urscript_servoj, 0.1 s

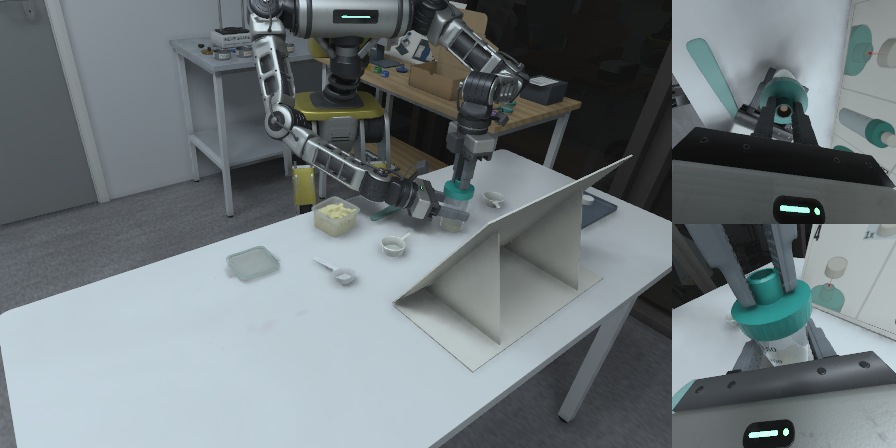R joints 38 -2 -51 52 -74 38 -87, 501 174 51, 19 95 -26, 98 -19 0, 54. L joints 61 30 -59 85 -116 102 141, 499 163 123, 0 0 -100, 100 9 0, 23. Torso joints 395. Base. Camera 1346 -330 602, -81 20 -55, 21 98 4
servoj([0.6565, -0.0350, -0.8902, 0.9049, -1.2933, 0.6694, -1.5165]) # right
rq_move(129) # right
servoj([1.0702, 0.5193, -1.0320, 1.4893, -2.0315, 1.7817, 2.4578]) # left
rq_move(202) # left
set_torso([0.395])
set_base([0.000, 0.000, 0.0000])

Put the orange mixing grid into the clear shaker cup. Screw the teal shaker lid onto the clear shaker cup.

servoj([0.6574, -0.0352, -0.8902, 0.9036, -1.2928, 0.6715, -1.5171]) # right
rq_move(144) # right
servoj([1.0999, 0.5334, -1.0796, 1.4884, -1.9964, 1.7546, 2.0884]) # left
rq_move(255) # left
